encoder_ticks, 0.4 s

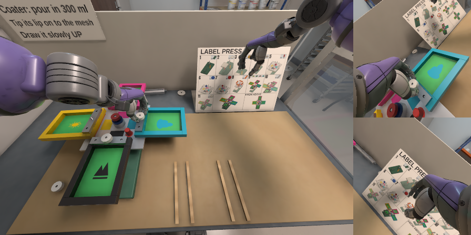R joints 142 59 -109 86 93 -55 14, 618 -304 228, 0 0 -100, 97 25 0, 39, tips 15 20 124, 24 73 125, 6 74 125, -10 40 66. L joints 143 54 -117 133 60 -58 70, 455 114 152, -1 0 -100, -94 35 1, 22, tips 17 -29 124, 24 -66 125, 6 -66 125, -10 -41 63. Torso joints 388. Base. Head -2 50. Camera 177 -3 463, 65 -3 -76, -4 -100 0
3664,2716,807,3030,3110,1423,2203,39,15,20,124,24,73,125,6,74,125,-10,40,66,3676,2657,717,3567,2725,1391,2844,22,17,-29,124,24,-66,125,6,-66,125,-10,-41,63,388,0,0,2048,2020,2614

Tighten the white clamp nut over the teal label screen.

3666,2715,808,3030,3110,1421,2204,39,15,19,124,24,73,125,6,74,125,-10,40,66,3696,2702,677,3440,3129,1608,2087,7,16,-51,116,22,-55,122,6,-55,121,-10,-42,58,387,0,0,2048,2019,2614
